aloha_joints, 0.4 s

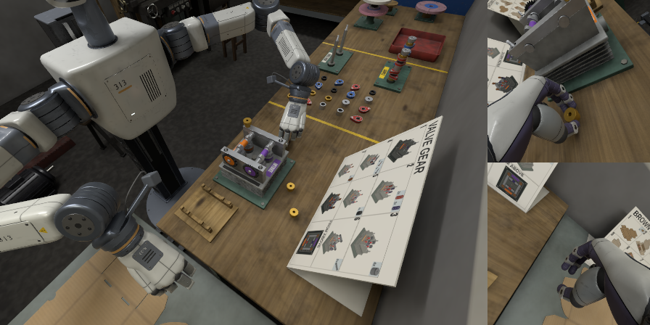R joints 105 65 -98 112 71 -67 49, 563 -284 136, 0 0 -100, 100 5 0, 24, tips 15 27 124, 23 66 126, 7 67 125, -9 40 66, -21 39 59. L joints 99 64 -110 101 120 -50 -50, 513 246 30, -1 0 -100, -28 96 0, 19, tips 15 -30 124, 24 -64 125, 6 -64 125, -9 -40 62, -21 -40 56. Torso joints 624. Camera 766 -271 657, -40 44 -80, 80 60 -6
[1.727, 1.110, -1.920, 1.765, 2.097, -0.879, -0.874, 0.19, 0.015, -0.030, 0.124, 0.024, -0.064, 0.125, 0.006, -0.064, 0.125, -0.009, -0.040, 0.062, -0.021, -0.040, 0.056, 1.830, 1.132, -1.710, 1.956, 1.238, -1.169, 0.855, 0.25, 0.015, 0.027, 0.124, 0.023, 0.066, 0.126, 0.007, 0.067, 0.125, -0.009, 0.040, 0.066, -0.021, 0.039, 0.059, 0.624]

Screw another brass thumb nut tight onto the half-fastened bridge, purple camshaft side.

[1.892, 1.125, -1.895, 1.868, 1.954, -0.901, -0.436, 0.04, 0.016, -0.039, 0.122, 0.023, -0.060, 0.124, 0.006, -0.059, 0.124, -0.009, -0.040, 0.058, -0.021, -0.040, 0.053, 1.829, 1.132, -1.710, 1.956, 1.237, -1.169, 0.855, 0.25, 0.015, 0.028, 0.124, 0.023, 0.066, 0.126, 0.007, 0.067, 0.125, -0.009, 0.040, 0.066, -0.021, 0.039, 0.059, 0.625]
